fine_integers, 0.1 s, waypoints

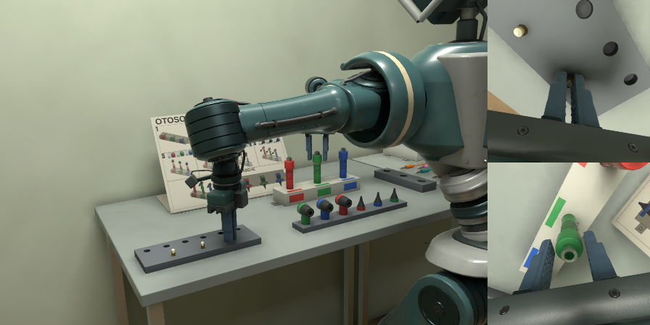R 498 24 925, 0 0 -100, 73 68 0, 36. L 300 415 830, 0 -1 -100, 62 -79 1, 8. Base. Camera -587 796 1248, 87 -42 -24, -44 -89 -5
49791,2429,92475,12503,28796,15,3582,29984,41458,82978,29646,10222,4,760,0,0,0

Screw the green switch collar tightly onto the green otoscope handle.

49800,2392,92458,8178,30310,39,3581,29951,41396,82963,29680,10251,16,507,-5,-3,-1
